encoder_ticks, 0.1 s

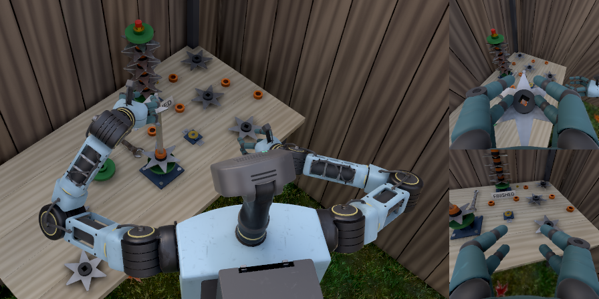R joints 56 61 -76 128 18 -46 151, 529 -117 160, 78 38 -50, 44 -90 0, 50, tips 19 -33 131, 19 33 131, -19 33 131, -19 -33 131. L joints 52 47 -5 133 67 -97 116, 474 208 431, 79 -35 -50, -41 -91 0, 28, tips 19 22 131, 19 -22 131, -19 -25 132, -19 24 132. Torso joints 589. Base. Camera -456 191 1429, 60 -14 -79, -15 -99 5
2686,2747,1188,3504,2256,1525,3769,50,19,-33,131,19,33,131,-19,33,131,-19,-33,131,2637,2582,1996,3559,2806,939,3370,28,19,22,131,19,-22,131,-19,-25,132,-19,24,132,589,0,0,2048

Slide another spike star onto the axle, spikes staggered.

2685,2746,1188,3504,2255,1525,3769,50,19,-33,131,19,33,131,-19,34,130,-19,-34,131,2639,2581,1994,3558,2805,938,3371,28,19,22,131,19,-22,132,-19,10,116,-19,-10,117,589,0,0,2048
